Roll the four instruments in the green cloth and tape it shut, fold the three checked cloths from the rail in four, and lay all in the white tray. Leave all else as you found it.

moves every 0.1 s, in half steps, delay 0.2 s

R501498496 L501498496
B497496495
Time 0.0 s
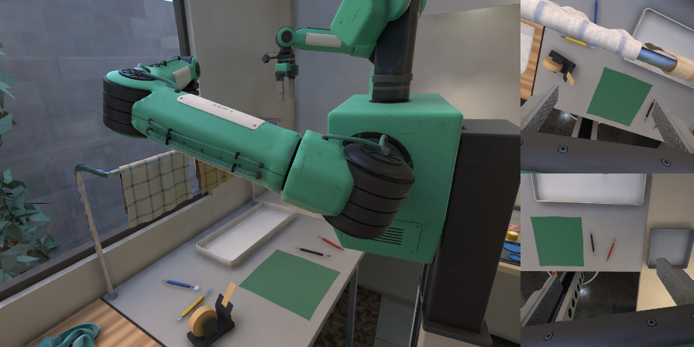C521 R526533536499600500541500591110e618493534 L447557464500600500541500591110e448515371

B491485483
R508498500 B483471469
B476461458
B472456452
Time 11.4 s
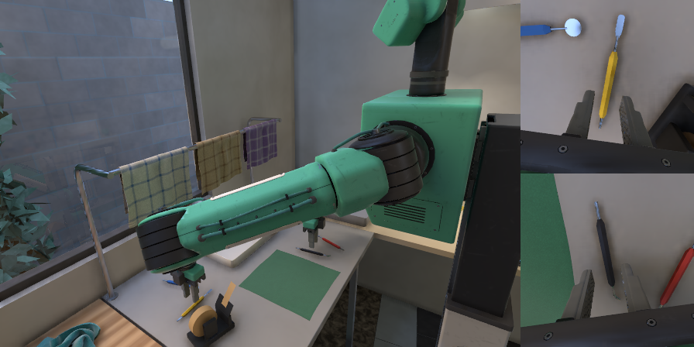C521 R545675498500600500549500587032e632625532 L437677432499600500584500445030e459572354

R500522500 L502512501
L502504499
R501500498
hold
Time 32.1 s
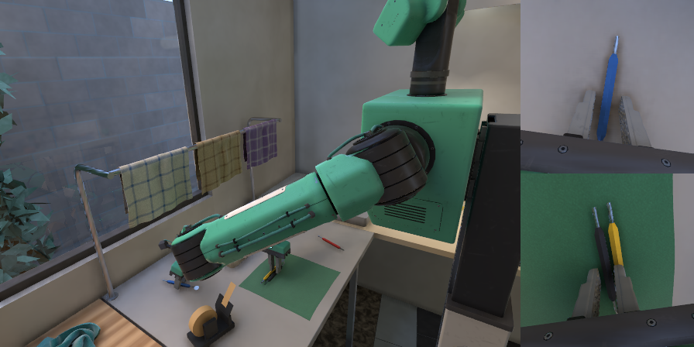C521 R505681468500600500419500558017e584622518 L419685459465593512533500594028e466592373

hold
hold
hold
L502496501501500502495
hold
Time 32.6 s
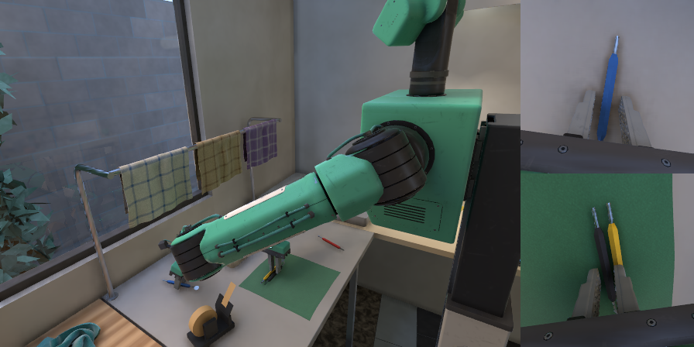C521 R505681468500600500419500558017e584622518 L419685459465593512533500594028e466592373

L502496499500500500495
hold
L502496499500500500495
hold
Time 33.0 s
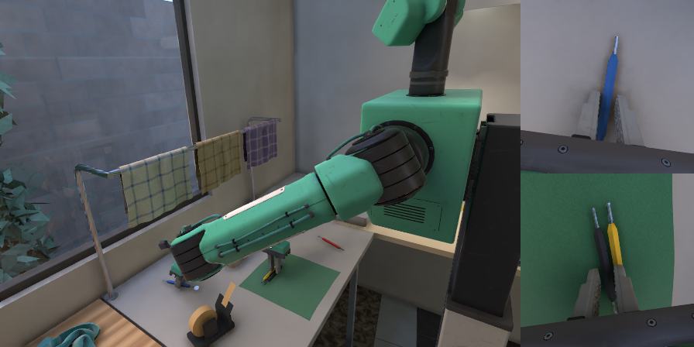C521 R505681468500600500419500558017e584622518 L418685459465593512533500594018e466592373

L504496501500500500496
hold
L502498499500500500497
L502498499
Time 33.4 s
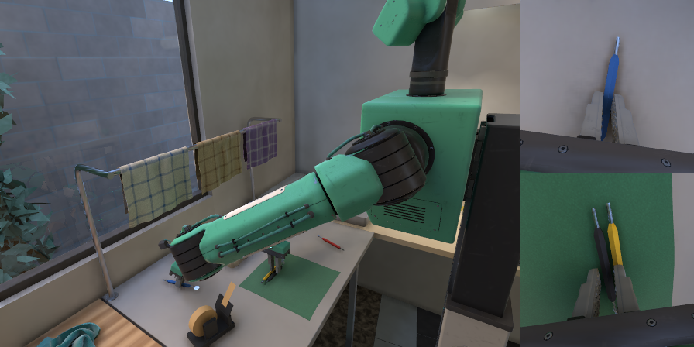C521 R505681468500600500419500558017e584622518 L419685459465593512533500594011e466592373

L502498501500500500497
hold
hold
R502492501 L508488498
R505482503500502500503 L513478496
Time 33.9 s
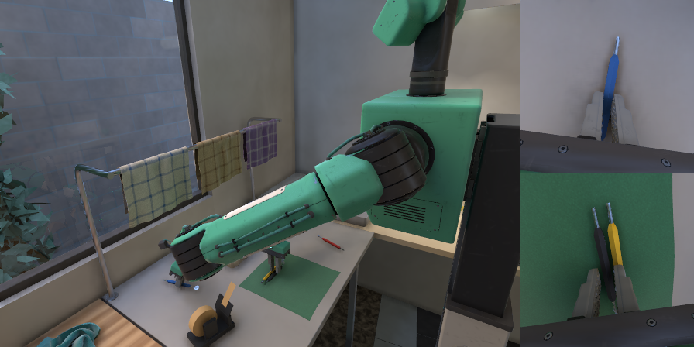C521 R505681468500600500419500558017e584622518 L418685459465593512533500594011e466592373

R508468506 L521460494
R513460509500506500503 L529444491499502502500
R524458518500516500500 L544440493501514502500
R537462526500524500500 L557450495500524500500
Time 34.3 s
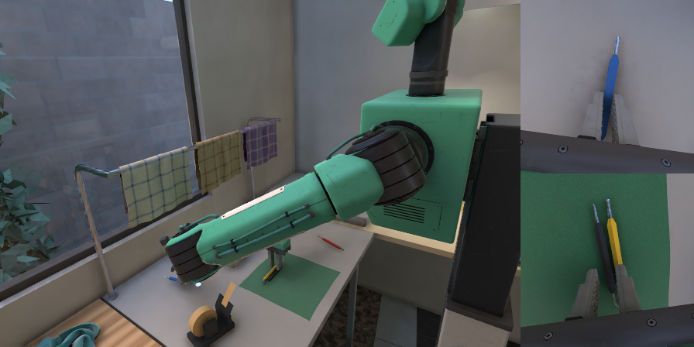C521 R506676469500600500419500559023e584621519 L421679458465593512534500594011e465590370

R548472533500530500500 L558464497500530500500e491478471
R551482537500534500500 L553474503500532500500
R551490537500536500500 L547482502500530500500
R551492537502536499504 L545488503500530500500
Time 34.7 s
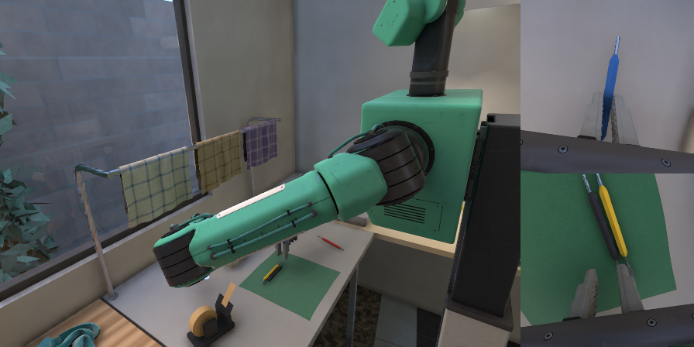C521 R514669475500600500432500574023e591621525 L432670457467592519550500587011e463585361

R553494536502534499500 L545490503500532500500
R553494536500534500500 L549490502498534499500
R553494536500536500500 L551488503499534498500
R553494536499536498500 L549488504500534500500
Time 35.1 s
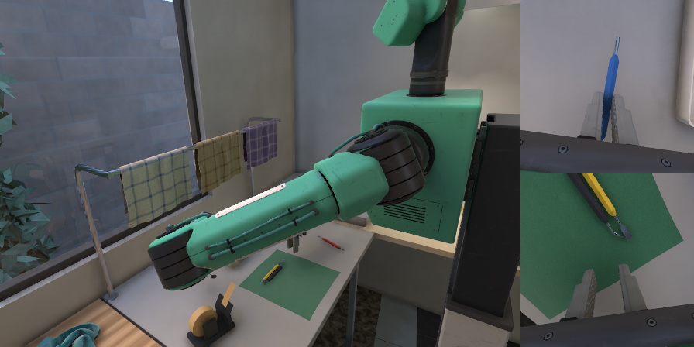C521 R525668483500600500454500589027e603623529 L442667458472592526569501573011e462583357

R550494535499534498500 L547492502500532500500e496486495
R548496533500536500503 L545494505500532500500
R547498532502536499500 L544494506500532500500
R545498530502534499500 L544496506500532500500
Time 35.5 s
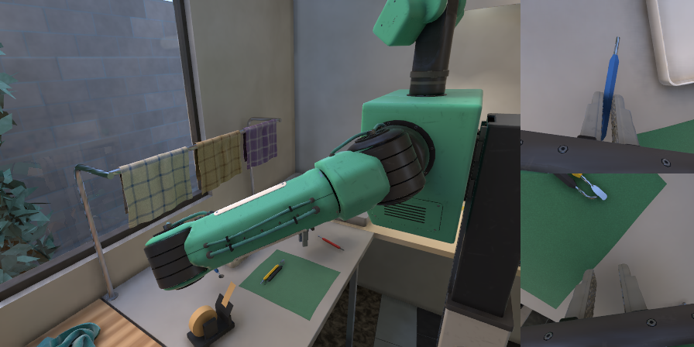C521 R534667489500600500476500597027e617624532 L451666458479593531583501556011e462580354

R542500527500534500500 L544496507500532500500
R539502524500534500500 L543496510500532500500
R536502522500532500500 L545498511500532500500
R534502523500532500500 L545500511500534500500
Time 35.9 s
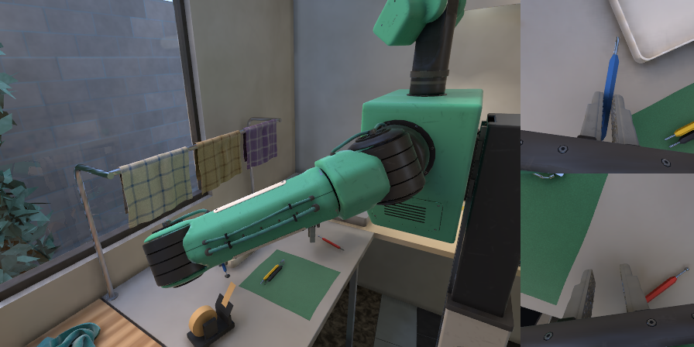C521 R543667496500600500502500600030e629623534 L460665460486593535594501534011e461579354

R536502521500532500500 L548502513499536498500
R536504521502534499500 L548502513499536498500e495492525
R533504519502534499500 L546504513500534500500
R533506519500534500500 L545504516500534500500
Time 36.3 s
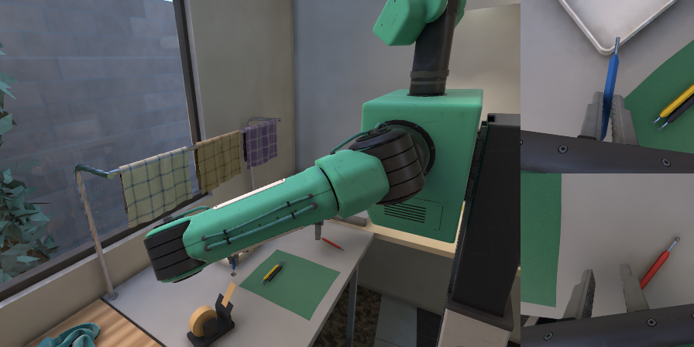C521 R552668502500600500530500595030e638623534 L471666463498593537600500505011e461578356

R535506519500534500500 L546506515500536500500
R535506519500534500500 L546506515500536500500
R532506517500534500500 L549508516500534500500
R531508520502534499503 L549510516500536500500
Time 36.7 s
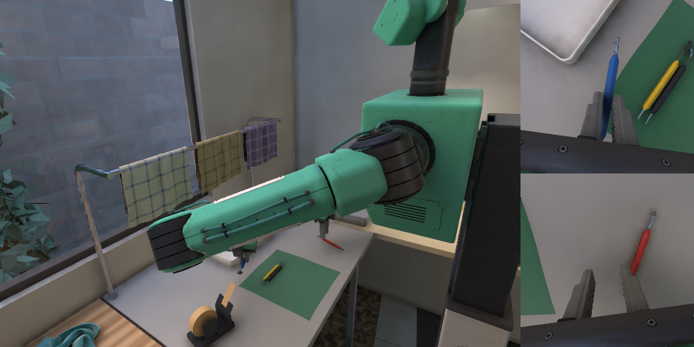C521 R559669506500600500553500585030e647622533 L480667466507593536598500479011e460578361

R531512520502534499500 L553514517500536500500e500502542
R529514518500534500500 L556516519500532500500
R523518514500528500500 L558520518500526500500
R515520508500518500500 L555524517500520500500
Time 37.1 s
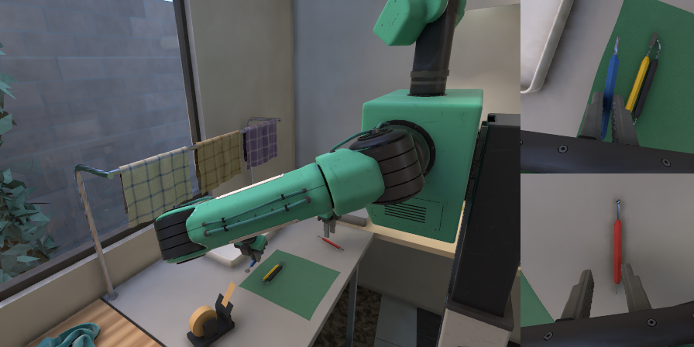C521 R565672510500600500573500568033e656621531 L491670470517593533589500454011e460579369

R506516505500510500500 L541522512500512500500
R502510501502506499500 L525514507500506500500
hold
L503500497
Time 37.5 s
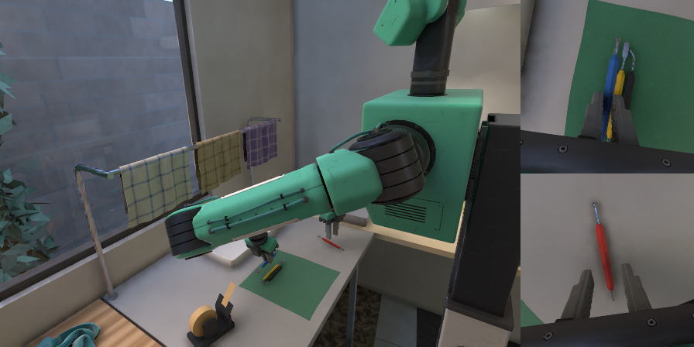C521 R568676513500600500581500558033e660620529 L501675474521593530582500443011e462582377

hold
L501498498
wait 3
R499500496 L499498496
hold
R501498498
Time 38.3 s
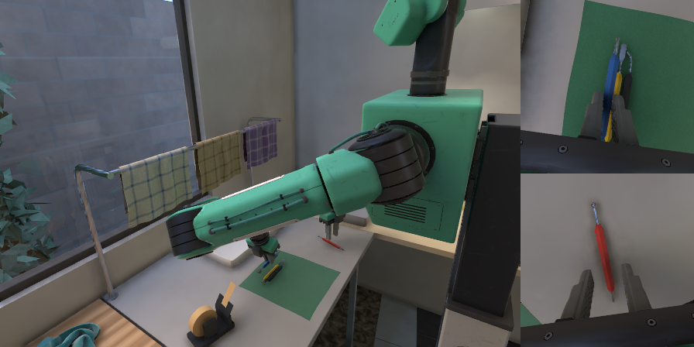C521 R568676512500600500582500558033e660621529 L502675474521593530582500443011e463583378

hold
hold
R501502498 L501502498500502500500
R499508498500500500496 L501506498
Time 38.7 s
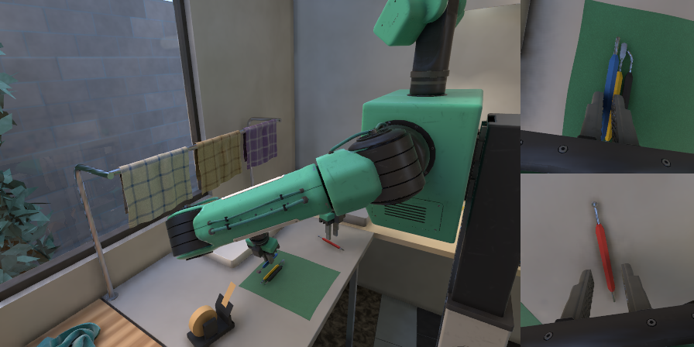C521 R568676512500600500582500558033e660621529 L502675474521593530582500443011e463583377

R499516498 L501512498
R500522500e498500501 L501516498
R500526500 L501520498
R501526502501500502497 L501520498502500499500
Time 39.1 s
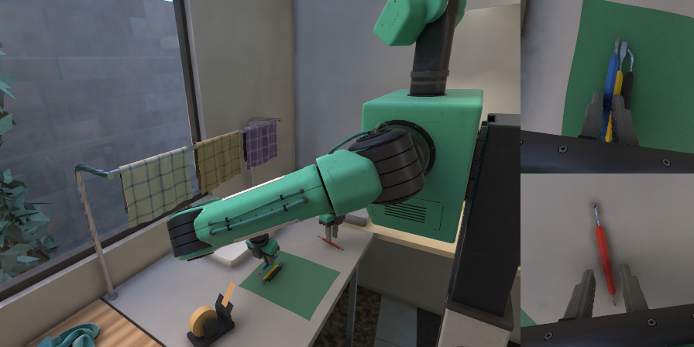C521 R568678512500600500582500558029e660621528 L502677474521593530581500442011e463584378

R500520500 L501514498
R499510498 L501506498
hold
hold
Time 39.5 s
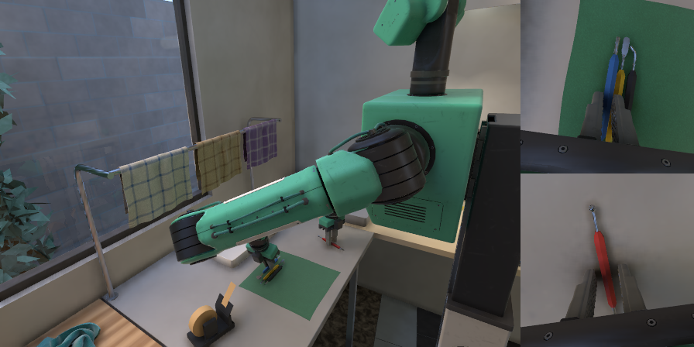C521 R567684513500600500582500558026e660622528 L502681473522593531581500442011e464586378

hold
R502498499500500500495 L502498499500500500506
hold
R501498498500500500495
hold
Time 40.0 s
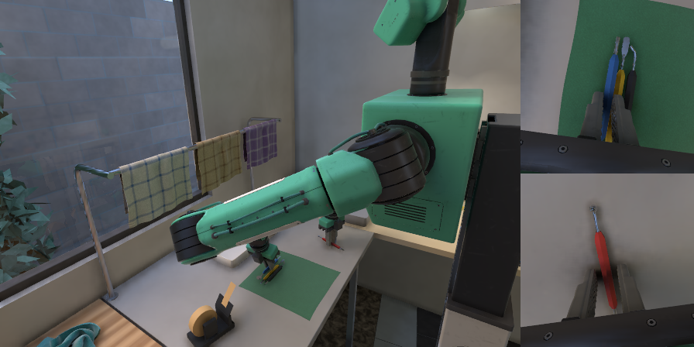C521 R567684513500600500582500558021e660622527 L502681473522593531581500442016e464587378

R501498498500500500495
hold
R500500500500500500497
hold
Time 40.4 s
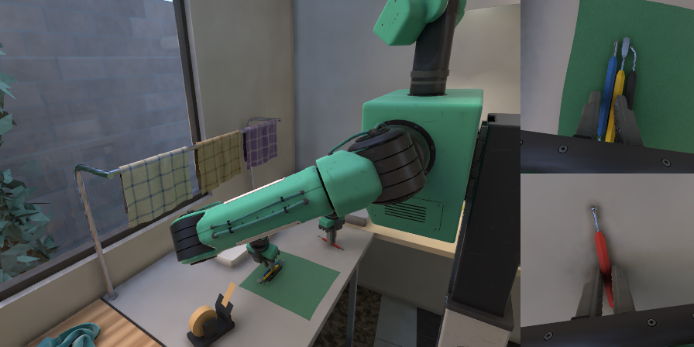C521 R567684513500600500582500558012e660622527 L502681474522593531581500442017e464587378

R499498498500500500497
hold
R501500498500500500497
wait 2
R499490498 L499490496
R497480497500496500500 L496478493498496501503
R491466492500490500500 L490462486496490501500
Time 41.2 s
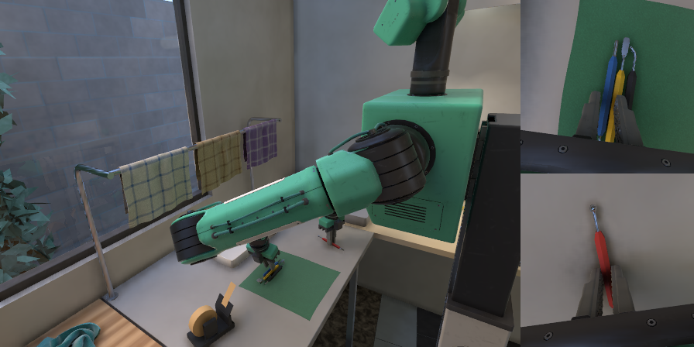C521 R567684513500600500582500558011e660622527 L502681473522593531581500442017e464587378

R486456488500484500500 L484452482495484504500
R478458482500476500500 L479454479493476504500e487470483
R471470480500470500500 L477466480492472502500e489474485
R468480478500466500500 L477476480492472500500
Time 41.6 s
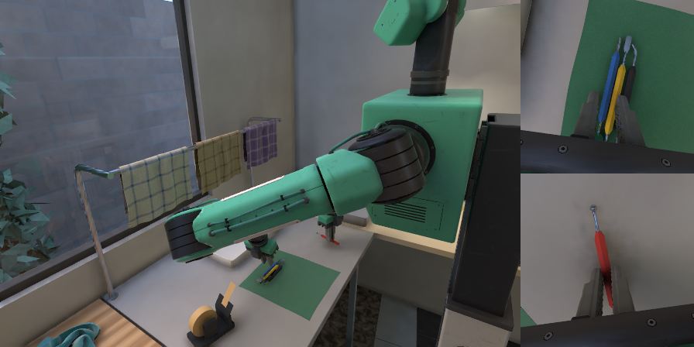C521 R565678511500600500577500563011e657621529 L500674471518594530585500448020e462583375

R468486476500466500500 L479484479492474500503
R468490476500466500500 L482486481494476502500
R468492476500466500500 L482488482494476502500
R468492478500466500500 L482490482492476500500
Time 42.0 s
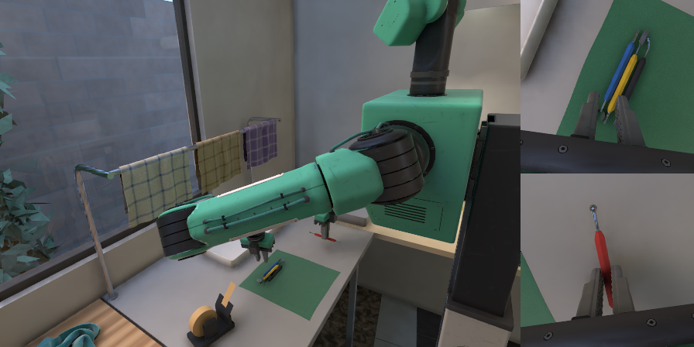C521 R559673507500600500560500580011e649623531 L495669467511596527594498466023e461579371

R468494478500466500500 L482492482492476500500
R471494480500466500500 L482492481494474502500
R470494478498464501500 L483492480494474502503
R468494476498464501500 L486492481494474500500
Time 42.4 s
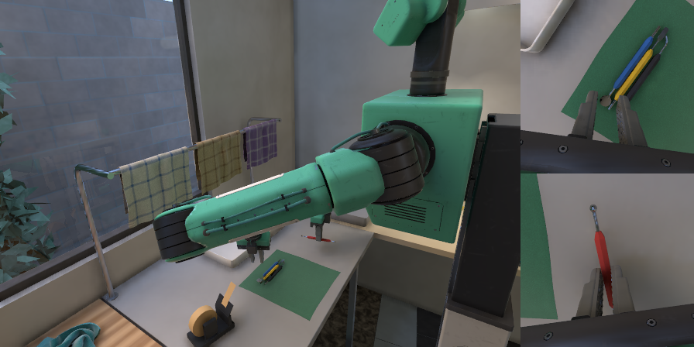C521 R551672502500600500537500593011e640624532 L490667464506597524599498484023e460578368

R468496478500466500500 L485492484494474500500
R468496476500466500500 L485492484492474500500
R470496476501466502500 L485494484492476500500
R468498476501466502500 L487494485494474500500
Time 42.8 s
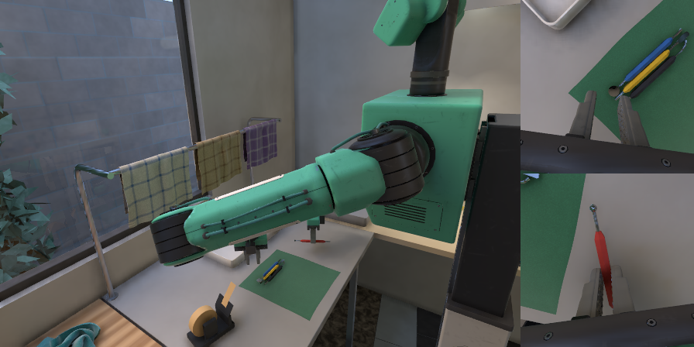C521 R544671498500600500512500599011e631624533 L486665460501598520600498504026e460578365

R470498476500466500500 L487494485494474500503e498492499
R467498474498466501500 L487494485494472500500
R467500474498466501500 L488494487494470500500
R468500472500466500500 L492496488493470498500
